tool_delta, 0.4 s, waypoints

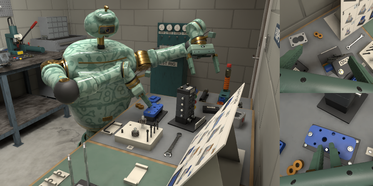R 42 434 998, 57 82 7, 12 0 -99, 15. L 289 262 961, 14 82 -56, -97 -1 -26, 110. Base. Camera 506, 0 35 93, 100 0 0

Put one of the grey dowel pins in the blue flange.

R511500488500500500485 L500500500 B500500500
